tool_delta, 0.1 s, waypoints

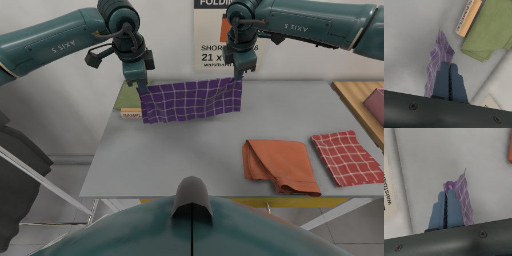R 142 330 489, 16 94 29, 18 26 -95, 2. L -140 331 434, -2 97 25, -18 -25 95, 2. Base. Head 0 50. Camera 1312, 0 76 64, 100 0 0

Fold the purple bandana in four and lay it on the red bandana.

R508501505502504513501 L494532509493499511501 B500500500 E501500
